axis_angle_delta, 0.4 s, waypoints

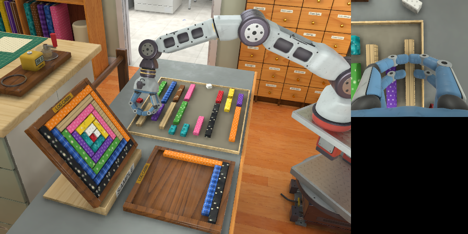R 1017 -339 23, 30 30 -91, 71 -70 1, 0, tips 18 -8 131, 18 5 131, -18 16 131, -18 -16 131. Base. Camera 1444 629 758, -42 -70 -58, -87 50 2

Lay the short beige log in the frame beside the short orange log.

position: 0.0 0.6 1.9; rotation: 0.01 0.01 1.00 1.5; thumb: 0.0 0.1 -0.1; index: 0.0 -0.5 -0.2; middle: 0.0 -0.4 -0.2; ring: 0.0 0.4 -0.2
